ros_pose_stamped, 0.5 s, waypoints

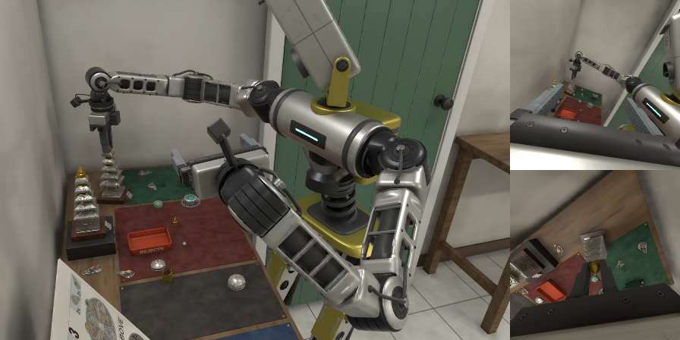R 395 -558 180, -2 0 -100, -60 -80 1, 19. L 420 89 441, -25 -97 -7, -96 24 12, 110. Base. Camera 763 656 750, -54 -70 -46, -81 59 6
right_pose: {position: {x: 0.3948, y: -0.5579, z: 0.1799}, orientation: {x: 0.948, y: -0.317, z: -0.010, w: 0.001}}
right_gripper: {position: 0.0193}
left_pose: {position: {x: 0.4196, y: 0.0885, z: 0.4414}, orientation: {x: 0.482, y: -0.550, z: 0.386, w: 0.563}}
left_gripper: {position: 0.1100}
base: {forward: 0.0000, left: 0.0000, turn_left: 0.000}

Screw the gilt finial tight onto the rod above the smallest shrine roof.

right_pose: {position: {x: 0.3948, y: -0.5578, z: 0.1759}, orientation: {x: 0.912, y: -0.411, z: -0.013, w: 0.004}}
right_gripper: {position: 0.0000}
